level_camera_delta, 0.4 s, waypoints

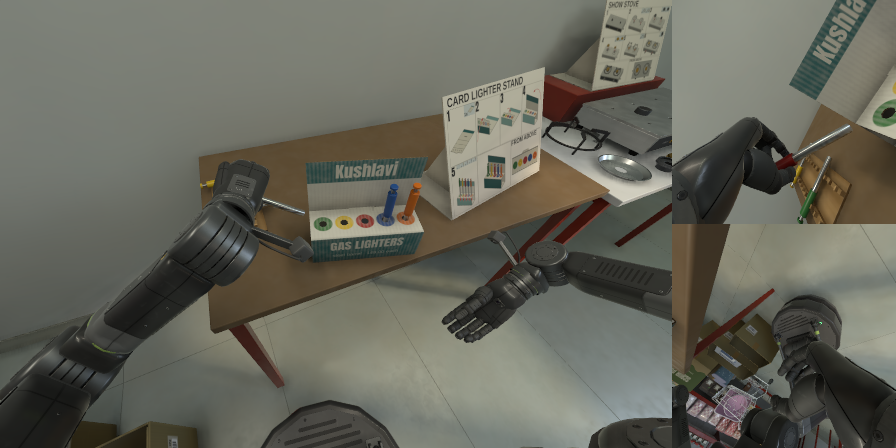R 258 513 199, -87 -8 -49, -10 99 1, 29, tips 15 25 125, 21 69 126, 4 69 125, -13 69 121, -27 72 109. L -153 335 366, -31 77 56, -20 52 -83, 6, tips 15 -31 124, 16 -60 125, 7 -44 63, -10 -41 57, -22 -41 52. Base. Camera 491, 2 75 66, 100 -3 0

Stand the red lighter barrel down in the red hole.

R499499500501501499501t500500500i500501500m500501501r500499500l500500500 L590460480534532537494t501486496i502513495m500499499r499498499l500499499 B500500500
